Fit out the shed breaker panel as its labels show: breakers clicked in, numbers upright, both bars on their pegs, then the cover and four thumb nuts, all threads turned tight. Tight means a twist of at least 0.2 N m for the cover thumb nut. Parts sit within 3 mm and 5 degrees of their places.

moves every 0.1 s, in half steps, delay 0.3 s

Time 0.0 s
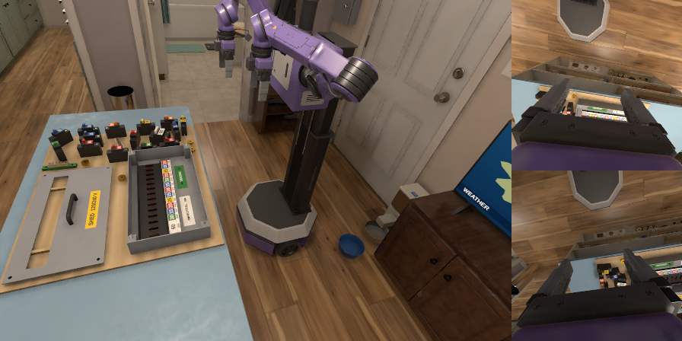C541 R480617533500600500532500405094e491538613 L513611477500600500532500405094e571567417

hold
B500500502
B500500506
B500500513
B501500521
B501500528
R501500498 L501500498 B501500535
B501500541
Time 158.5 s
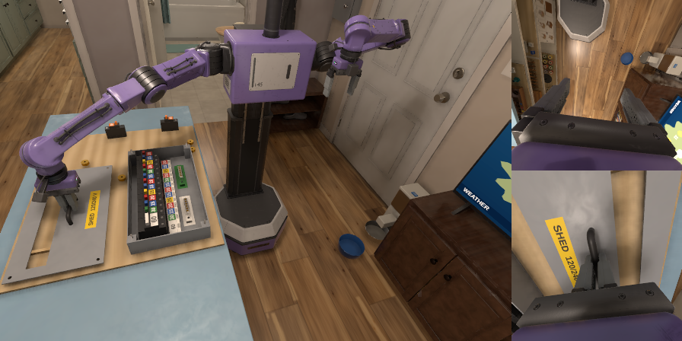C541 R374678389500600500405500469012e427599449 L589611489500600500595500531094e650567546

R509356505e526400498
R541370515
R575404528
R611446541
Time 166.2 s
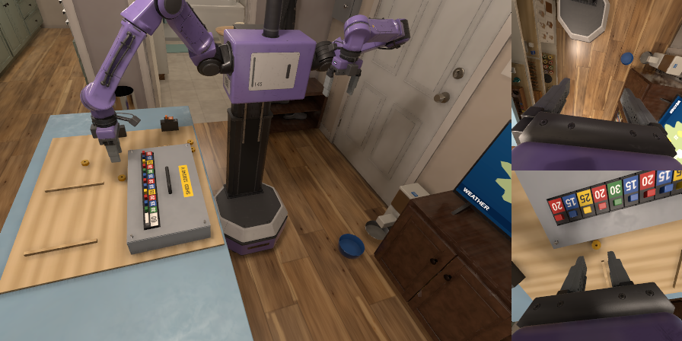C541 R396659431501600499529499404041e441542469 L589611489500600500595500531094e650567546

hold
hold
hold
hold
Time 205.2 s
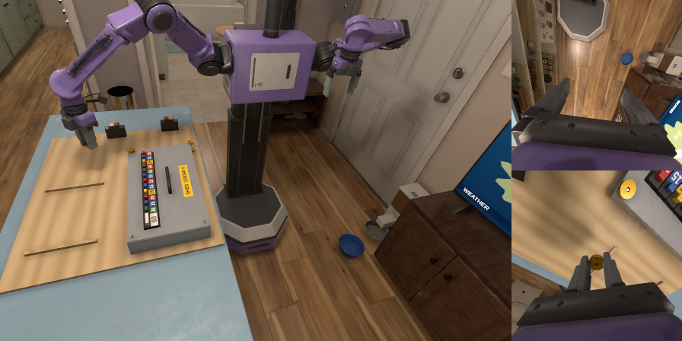C541 R376653436500600500594500466026e438549463 L589611489500600500595500531094e650567546

R641498419501382498500
R641500419501382498500
R639500418501382498500
R640498416498382499500e529504488
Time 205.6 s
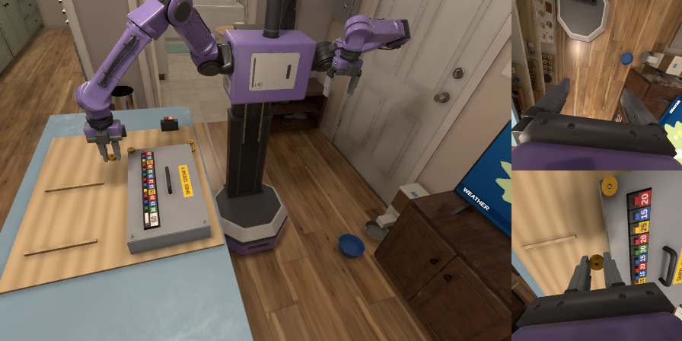C541 R401653421499600500593500538026e449544463 L589611489500600500595500531094e650567546

R640498416498382499500e529510482
R641498419498382499500e526516477
R641498419499382497500e521522473
R639500418499382497500
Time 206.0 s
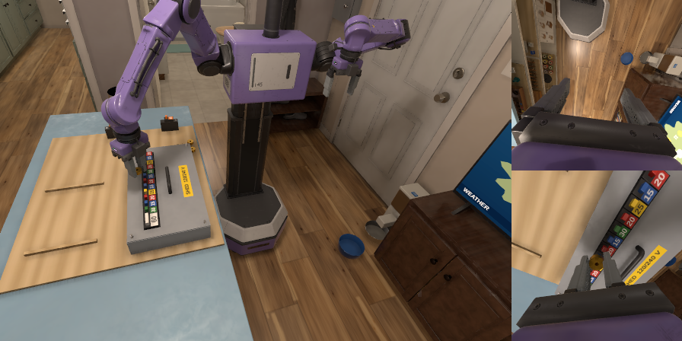C541 R425653407500600501545500590026e455543462 L589611489500600500595500531094e650567546

R639500418499382497500
R637500418498382499500
R632502422498388499500
R608510436498408499500
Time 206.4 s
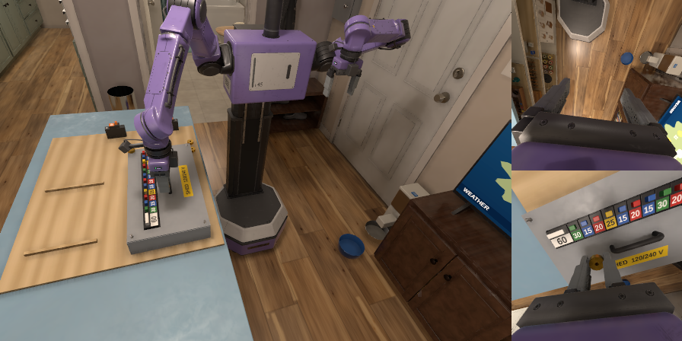C541 R450653392500600500474500596026e459546458 L589611489500600500595500531094e650567546

R580516452498432499500
R544514474498462499500
R516508488
hold
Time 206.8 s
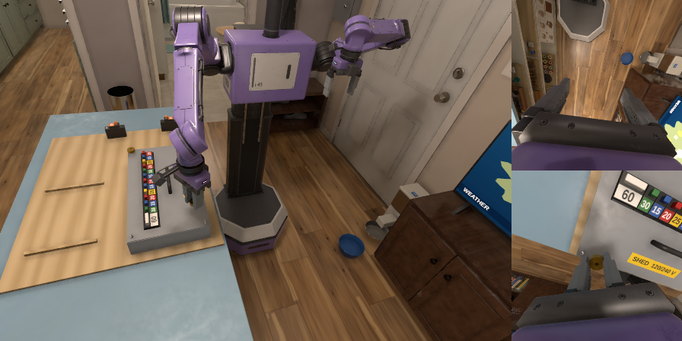C541 R473653379500600500419500558026e464555450 L589611489500600500595500531094e650567546

hold
hold
R500500500
hold
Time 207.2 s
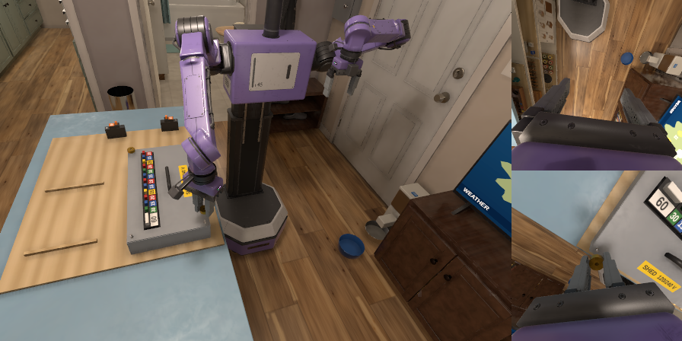C541 R479655375500600499410500544026e465559448 L589611489500600500595500531094e650567546

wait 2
R500518500
R500536500502500501500
R500546500
R499540497
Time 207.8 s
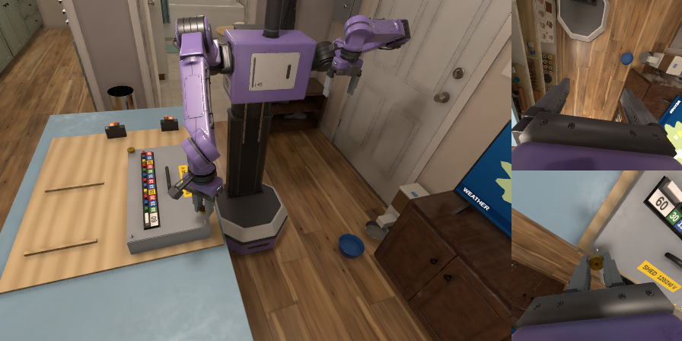C541 R479655375500600499410500544026e465559448 L589611489500600500595500531094e650567546

R500528500
R500520500
R499516502
R500516500
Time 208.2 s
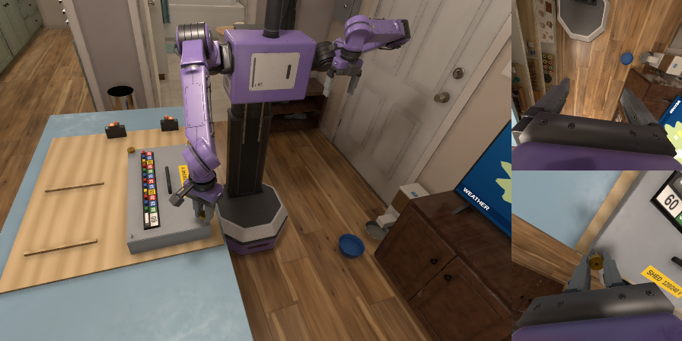C541 R479662375500600501410499544026e466563445 L589611489500600500595500531094e650567546

R500516500
R500514500
hold
hold
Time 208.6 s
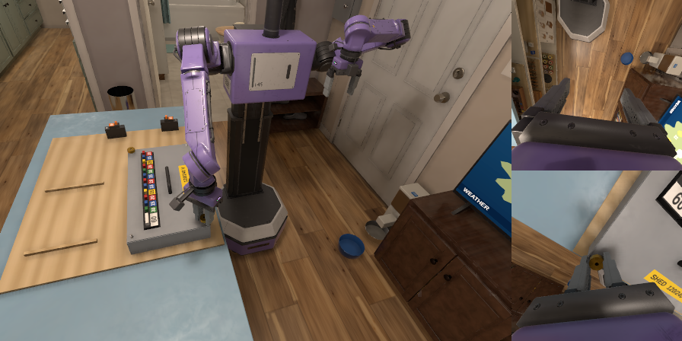C541 R479665375500600500410500544026e466565444 L589611489500600500595500531094e650567546

hold
R500502500500550500500e523498501
R500502500500600500500
R500504500500638500500
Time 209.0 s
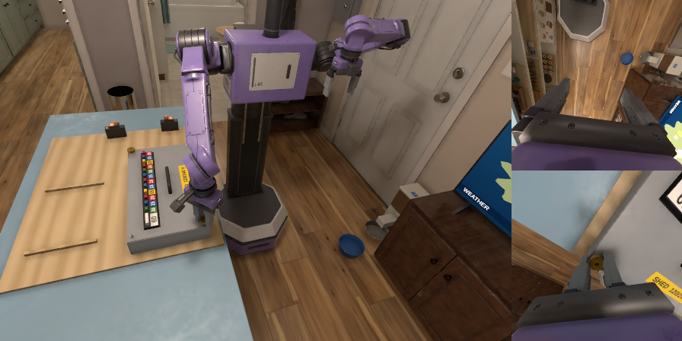C541 R479667375500600500410500544026e466566444 L589611489500600500595500531094e650567546

R500504500500648500500
R500504500500650500500
R501504498500650500500
R501504498500650500500e545508504
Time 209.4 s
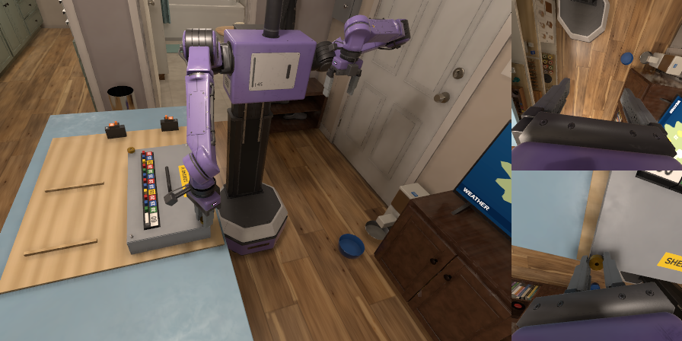C541 R479667375500600500439500579026e470565444 L589611489500600500595500531094e650567546

R501504498500650500500
R499504497500650500500
R499504497500650500500
R499504497500650500500
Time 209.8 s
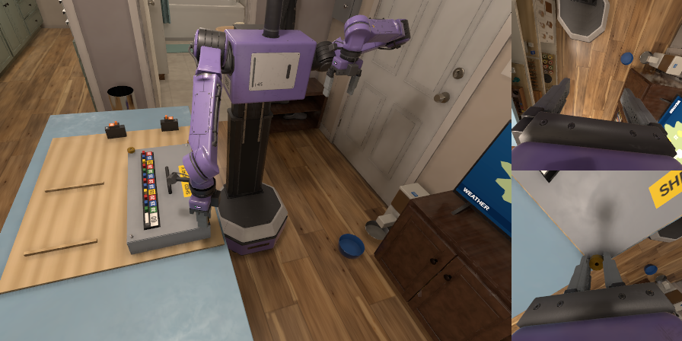C541 R479667375500600500524500597026e477566445 L589611489500600500595500531094e650567546

R499504497500650500500e537514503
R499504497500650500500
R499504497500650500500
R498502499500650500500
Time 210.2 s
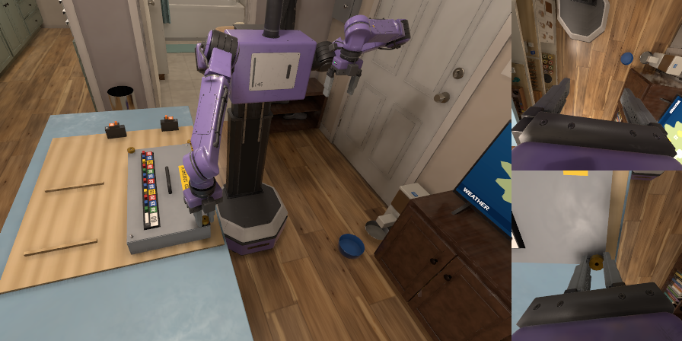C541 R479667375500600500591500542026e484567446 L589611489500600500595500531094e650567546

R498502499500650500500e526514504
R498502499500650500500
R498502499500648500500
R498500499500648500500e522516503
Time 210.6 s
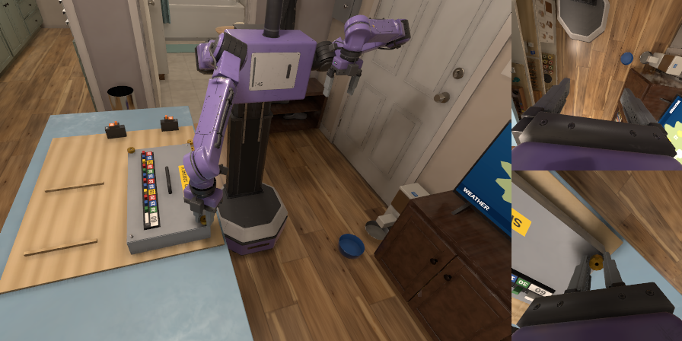C541 R479667375500600500589500455026e489569447 L589611489500600500595500531094e650567546

R498500499501648498500
R498500499500648500500
R500500500500646500500
R500500500500632500500e516512503
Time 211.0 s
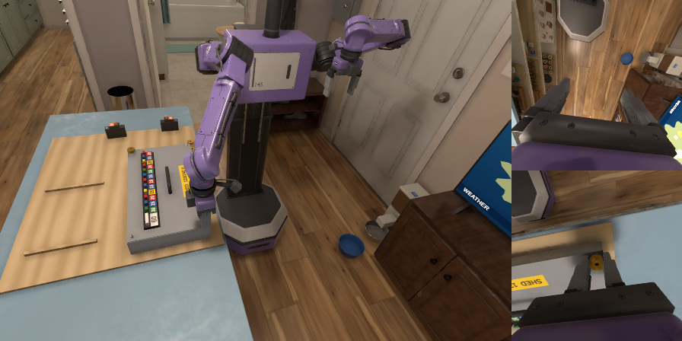C541 R479667375500600500520500402026e493571447 L589611489500600500595500531094e650567546

R500500500500604500500
R500500500500530500500
R500500500500454500511
R500500500500392500500e490494497
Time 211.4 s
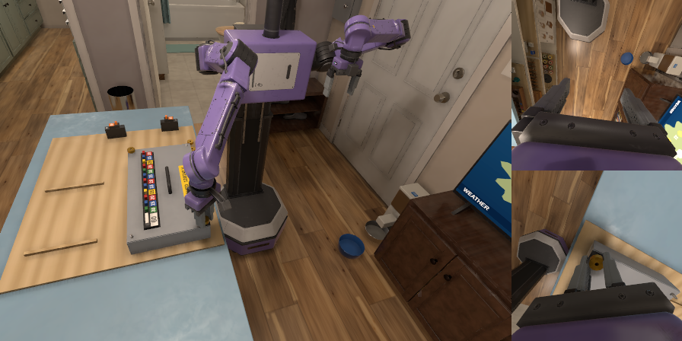C541 R479667375500600500438500422026e496573448 L589611489500600500595500531094e650567546

R498498499500364500500
R500498500500354500500
R500498500500352500500
R500498500500352500500e484490497
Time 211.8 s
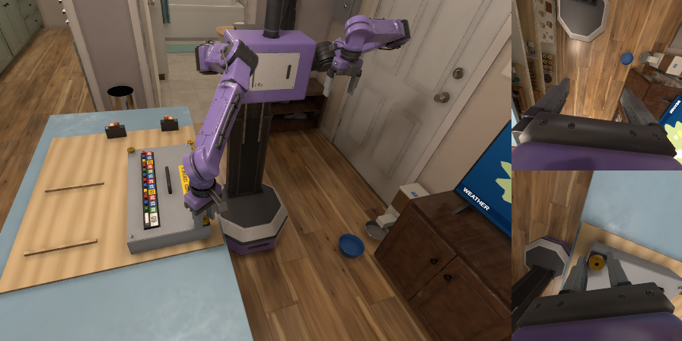C541 R479667375500600500444500417037e496573448 L589611489500600500595500531094e650567546

R500500500500352500500
R498500499500354500500
R500500500500354500500
R500498500500352500500
